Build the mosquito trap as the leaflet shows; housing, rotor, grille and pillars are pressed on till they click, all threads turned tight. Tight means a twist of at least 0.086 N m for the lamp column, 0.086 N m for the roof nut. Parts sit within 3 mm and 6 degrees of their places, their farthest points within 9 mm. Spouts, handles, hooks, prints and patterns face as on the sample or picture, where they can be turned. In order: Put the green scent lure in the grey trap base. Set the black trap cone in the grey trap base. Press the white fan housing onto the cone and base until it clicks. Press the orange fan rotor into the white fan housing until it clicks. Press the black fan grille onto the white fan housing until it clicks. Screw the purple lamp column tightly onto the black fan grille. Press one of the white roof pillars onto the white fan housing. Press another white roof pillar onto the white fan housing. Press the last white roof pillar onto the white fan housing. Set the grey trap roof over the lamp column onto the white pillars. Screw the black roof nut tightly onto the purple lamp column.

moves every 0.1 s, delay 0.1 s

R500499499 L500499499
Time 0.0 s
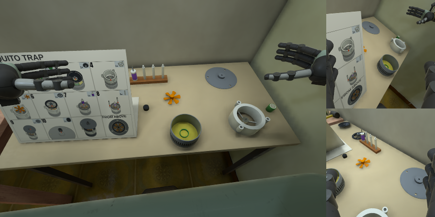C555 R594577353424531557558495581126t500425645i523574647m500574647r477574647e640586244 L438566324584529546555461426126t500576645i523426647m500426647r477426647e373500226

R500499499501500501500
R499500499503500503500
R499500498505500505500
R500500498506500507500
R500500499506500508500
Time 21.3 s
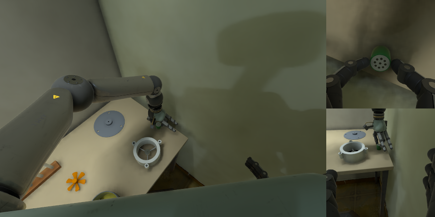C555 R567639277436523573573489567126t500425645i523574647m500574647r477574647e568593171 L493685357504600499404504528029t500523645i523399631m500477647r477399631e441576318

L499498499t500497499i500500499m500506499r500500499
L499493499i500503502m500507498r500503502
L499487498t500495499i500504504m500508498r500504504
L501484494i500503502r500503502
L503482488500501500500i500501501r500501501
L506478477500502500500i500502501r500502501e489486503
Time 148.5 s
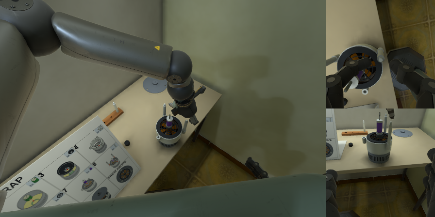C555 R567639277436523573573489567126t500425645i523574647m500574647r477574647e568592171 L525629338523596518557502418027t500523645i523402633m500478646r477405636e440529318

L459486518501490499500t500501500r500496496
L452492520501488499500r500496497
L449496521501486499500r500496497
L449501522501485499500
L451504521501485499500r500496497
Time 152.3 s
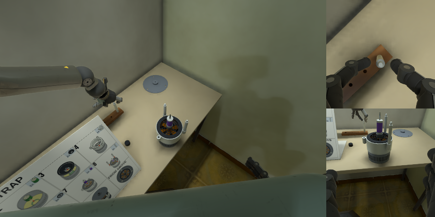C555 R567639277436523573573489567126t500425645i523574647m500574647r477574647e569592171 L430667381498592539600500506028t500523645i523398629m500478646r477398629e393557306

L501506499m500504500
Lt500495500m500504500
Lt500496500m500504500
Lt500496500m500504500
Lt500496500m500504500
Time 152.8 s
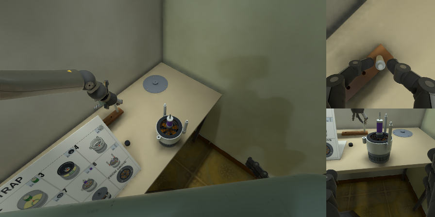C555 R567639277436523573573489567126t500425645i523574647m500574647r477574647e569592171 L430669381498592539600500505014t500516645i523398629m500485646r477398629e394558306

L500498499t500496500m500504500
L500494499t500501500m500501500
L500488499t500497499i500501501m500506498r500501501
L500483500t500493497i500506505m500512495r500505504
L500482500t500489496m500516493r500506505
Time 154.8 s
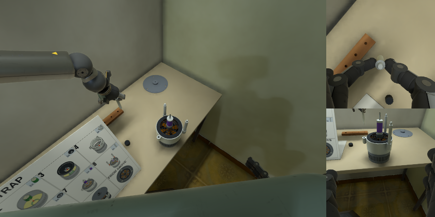C555 R567638277436523573573489567126t500425645i523574647m500574647r477574647e569592171 L445642368503592540600500493009t500514645i523419644m500487646r477421644e390540302

L535477470499510500500i500502501
L536481469500510500500
L537485468500510500500e514487507
L538490467499510500500
L539495466499510500500
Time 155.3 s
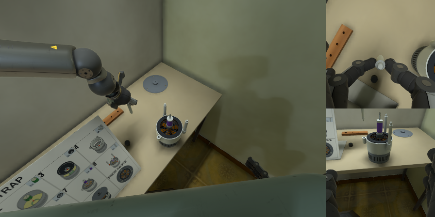C555 R567639277436523573573489567126t500425645i523574647m500574647r477574647e569592172 L465632352510592538597500475009t500514645i523421645m500487646r477422645e396533305

L539498466500509500500
L538502466500509500500
L538505467499508500500
L536506469499507499500
L531507472500506499500e534503513
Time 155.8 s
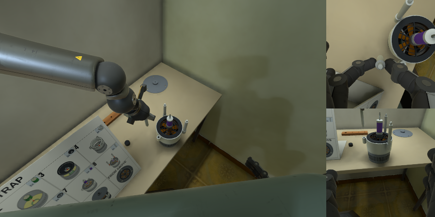C555 R567639277436523573573489567126t500425645i523574647m500574647r477574647e569593172 L486633334515592535591500459009t500514645i523421645m500487646r477422645e411534313

L523507478500504500500
L515504485500502500500
L507502492
hold
hold
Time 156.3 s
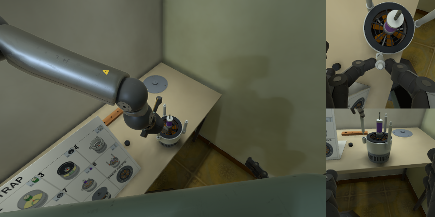C555 R567639277436523573573489567126t500425645i523574647m500574647r477574647e568593172 L495636326517592535589500455009t500514645i523421645m500487646r477422645e420535317

hold
hold
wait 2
L499499498
hold
hold
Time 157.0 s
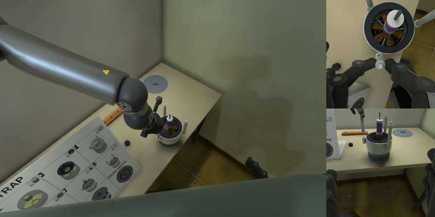C555 R567639277436523573573489567126t500425645i523574647m500574647r477574647e569593172 L495636326517592535589500455009t500514645i523421645m500487646r477422645e420535317

hold
L500505499501500501500
L500510500502500502500
L500510500
L500508499
L499507499501500500500
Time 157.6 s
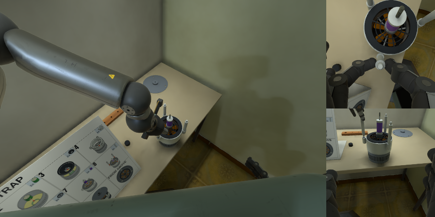C555 R567639277436523573573489567126t500425645i523574647m500574647r477574647e568593172 L495640326516592536589502455009t500514645i523421645m500487646r477422645e422538318

L499506499
L499505498
L500504498
L500502499
hold
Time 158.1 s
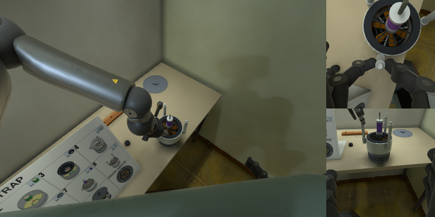C555 R567639277436523573573489567126t500425645i523574647m500574647r477574647e568593172 L495643326516592537589503455009t500514644i523421645m500487646r477422645e423540318

hold
L500505500t500483492i500498499m500526486r500497499
L501510500t500473485m500539474r500497498
L500513500t500471482i500499499m500543469r500499499
L500515501r500501500
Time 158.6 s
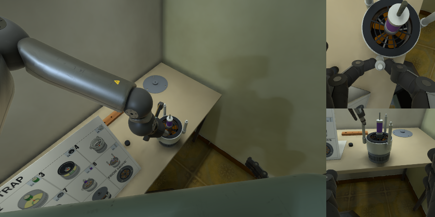C554 R567639277436523573573489567126t500425645i523574647m500574647r477574647e569593172 L496645327516591537589503455007t500512643i523420644m500487645r477420644e424541319

L500515502i500501500
L498514503t500473485i500502501m500543471r500501501
L498513503
hold
hold
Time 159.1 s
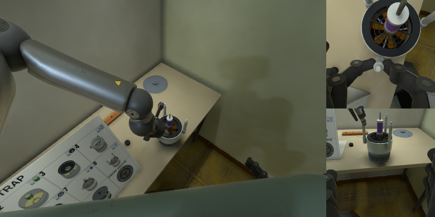C554 R567639278436523573573489567126t500425645i523574647m500574647r477574647e569593173 L496645328516591538589503455006t500510642i523422645m500486644r477421645e424542320

L497507501
L497502499
L497498499
L498494499
L498494498
hold
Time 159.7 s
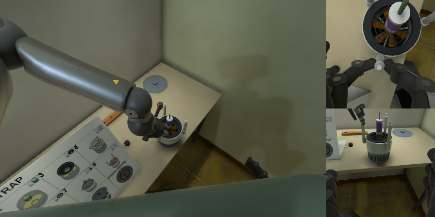C555 R567639277436523573573489567126t500425645i523574647m500574647r477574647e568592171 L495643326516592537589503455007t500512643i523422645m500487645r477421645e423540318

hold
hold
hold
L499500498
L498501496
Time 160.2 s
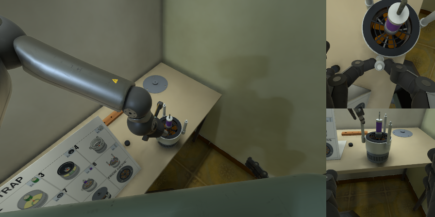C555 R567639277436523573573489567126t500425645i523574647m500574647r477574647e568593171 L495643326516592537589503455007t500512643i523422645m500487645r477421645e423540318

L497501495
L497501495t500478488m500534480r500501500
L498501496t500492497m500513495
Lt500501500m500501500r500499500
Lm500499500r500499500
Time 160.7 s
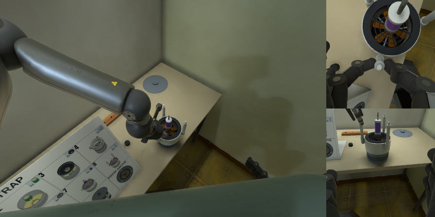C555 R567639277436523573573489567126t500425645i523574647m500574647r477574647e568593172 L494644325516592537589503455009t500513644i523422645m500486646r477422645e423541318

Lt500501500
L499499499m500500499
L499498499t500502499m500498499
L499492499t500506500i500492496m500495500r500492496
L499484499t500505500i500487493m500498500r500488493
L499477499t500507501i500486492m500496501r500487492
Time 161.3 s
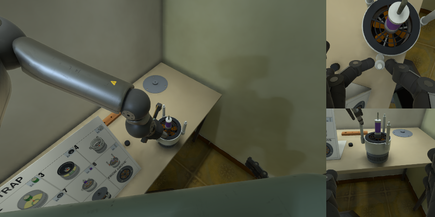C555 R567639277436523573573489567126t500425645i523574647m500574647r477574647e568593171 L494642325516592537589503455017t500517644i523419644m500482646r477418643e422538318

L498474499t500508501i500487491m500493501r500488492
L494478505500499500500t500511501i500489492m500490501r500489492
L488485511500498500500t500512501i500491493m500488501r500491493e485486492
L479491521499497500500t500510500i500493495m500491500r500493495
L471496530499496500500t500507500
